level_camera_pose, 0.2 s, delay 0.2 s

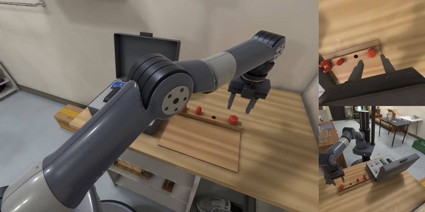R 277 402 424, -1 100 1, 92 1 -39, 52. Camera 517, -2 67 74, 100 3 0
R569601356499600501592501461052

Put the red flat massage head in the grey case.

R569613356499600501592501461052
